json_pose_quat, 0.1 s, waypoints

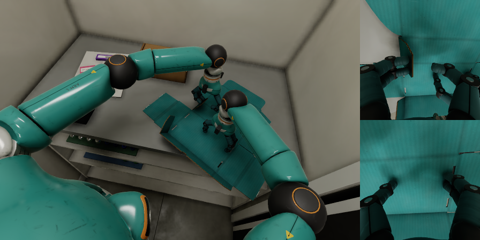R 545 -27 18, 2 -1 -100, 0 -100 1, 96, tips 0 -57 145, 12 57 147, -12 57 146. L 623 91 57, 0 -9 -100, 0 -100 9, 40, tips 0 30 129, 12 -28 131, -12 -28 130. Base. Camera 156 -113 667, 45 32 -83, 66 -75 7
{"right": {"position": [0.545, -0.027, 0.018], "rotation": [0.004, 1.000, 0.000, 0.009], "gripper": 0.096, "thumb": [0.000, -0.057, 0.145], "index": [0.012, 0.057, 0.147], "middle": [-0.012, 0.057, 0.146]}, "left": {"position": [0.623, 0.091, 0.057], "rotation": [0.046, 0.999, 0.002, -0.001], "gripper": 0.040, "thumb": [0.000, 0.030, 0.129], "index": [0.012, -0.028, 0.131], "middle": [-0.012, -0.028, 0.130]}, "base": [0.000, 0.000, 0.000]}

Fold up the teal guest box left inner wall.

{"right": {"position": [0.545, -0.030, 0.000], "rotation": [0.010, 1.000, 0.000, 0.006], "gripper": 0.081, "thumb": [0.000, -0.055, 0.146], "index": [0.012, 0.055, 0.147], "middle": [-0.012, 0.053, 0.147]}, "left": {"position": [0.581, 0.214, 0.097], "rotation": [0.051, 0.999, 0.003, -0.005], "thumb": [0.000, 0.029, 0.129], "index": [0.012, -0.028, 0.130]}}
